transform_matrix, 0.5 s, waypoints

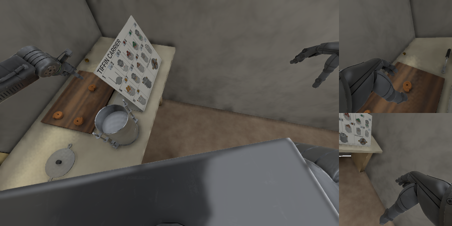R 322 -466 336, 0 0 -100, 100 0 0, 81, tips 13 -11 103, 18 89 104, 3 90 105, -11 90 102, -24 88 86. L 611 338 184, 20 -24 -95, -79 -62 -1, 56, tips 13 -5 105, 20 -74 105, 5 -74 105, -8 -33 55, -18 -33 50. Base. Camera 115 -11 616, 45 -8 -89, -17 -98 0
right matrix: 0.000 1.000 -0.002 0.322 1.000 0.000 0.001 -0.466 0.001 -0.002 -1.000 0.336; gripper: 0.081; thumb: 0.013 -0.011 0.103; index: 0.018 0.089 0.104; middle: 0.003 0.090 0.105; ring: -0.011 0.090 0.102; little: -0.024 0.088 0.086
left matrix: 0.586 -0.786 0.196 0.611 -0.750 -0.618 -0.235 0.338 0.306 -0.009 -0.952 0.184; gripper: 0.056; thumb: 0.013 -0.005 0.105; index: 0.020 -0.074 0.105; middle: 0.005 -0.074 0.105; ring: -0.008 -0.033 0.055; little: -0.018 -0.033 0.050
base: 0.000 0.000 0.000

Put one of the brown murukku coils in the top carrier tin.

right matrix: 0.000 1.000 -0.002 0.323 1.000 0.000 0.001 -0.466 0.001 -0.002 -1.000 0.336
left matrix: 0.803 -0.509 0.309 0.665 -0.476 -0.861 -0.182 0.359 0.359 -0.001 -0.933 0.124; thumb: 0.013 -0.006 0.104; little: -0.018 -0.033 0.049
